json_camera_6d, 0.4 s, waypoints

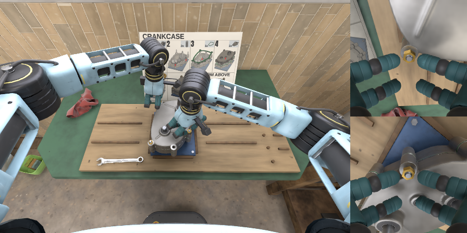R 38 42 575, -4 51 86, -83 47 -32, 18, tips 19 -17 109, 19 17 109, -19 16 109, -19 -16 108. L -80 -59 643, -9 56 83, -11 82 -56, 17, tips 19 17 109, 19 -17 109, -19 -17 109, -19 17 109. Base. Head 0 55. Camera 606, 0 -57 -82
{"right": {"position": [0.038, 0.042, 0.575], "rotation": [0.563, 0.721, -0.403, -0.825, 0.467, -0.318], "gripper": 0.018, "thumb": [0.019, -0.017, 0.109], "index": [0.019, 0.017, 0.109], "middle": [-0.019, 0.016, 0.109], "ring": [-0.019, -0.016, 0.108]}, "left": {"position": [-0.080, -0.059, 0.643], "rotation": [0.990, 0.137, 0.010, -0.108, 0.818, -0.565], "gripper": 0.017, "thumb": [0.019, 0.017, 0.109], "index": [0.019, -0.017, 0.109], "middle": [-0.019, -0.017, 0.109], "ring": [-0.019, 0.017, 0.109]}, "base": [0.000, 0.000, 0.000], "head": [0.000, 0.961]}

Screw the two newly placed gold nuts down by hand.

{"right": {"position": [0.030, 0.055, 0.565], "rotation": [0.995, -0.001, 0.096, 0.056, 0.818, -0.572], "gripper": 0.019, "thumb": [0.019, -0.018, 0.109], "index": [0.019, 0.018, 0.108], "middle": [-0.019, 0.017, 0.108], "ring": [-0.019, -0.016, 0.108]}, "left": {"position": [-0.073, -0.045, 0.633], "rotation": [0.604, -0.604, 0.520, 0.795, 0.503, -0.339], "gripper": 0.017, "thumb": [0.019, 0.017, 0.109], "index": [0.019, -0.018, 0.109], "middle": [-0.019, -0.017, 0.109], "ring": [-0.019, 0.017, 0.109]}, "base": [0.000, 0.000, 0.000], "head": [0.002, 0.961]}
